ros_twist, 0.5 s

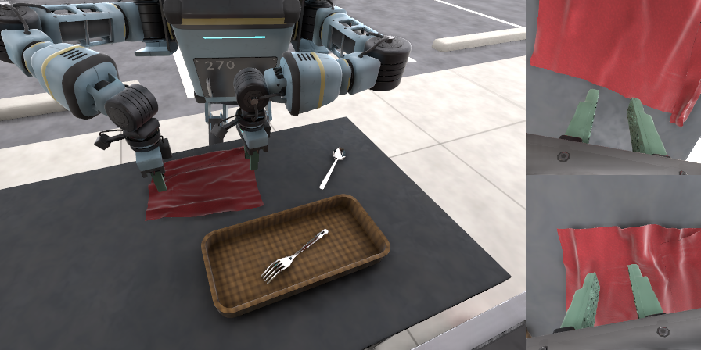R 500 -204 63, -1 0 -100, -96 -27 1, 34. L 446 26 67, -4 -1 -100, -97 -26 4, 34. Base. Camera 968 -2 552, -69 8 -72, 9 100 2

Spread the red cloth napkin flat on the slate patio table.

right_twist: {linear: {x: 0.110, y: 0.016, z: 0.007}, angular: {x: -0.02, y: 0.01, z: -0.02}}
right_gripper: {position: 0.034}
left_twist: {linear: {x: 0.146, y: 0.020, z: 0.002}, angular: {x: 0.02, y: -0.06, z: -0.01}}
left_gripper: {position: 0.034}
cmd_vel: {linear: {x: 0.000, y: 0.000}, angular: {z: 0.000}}
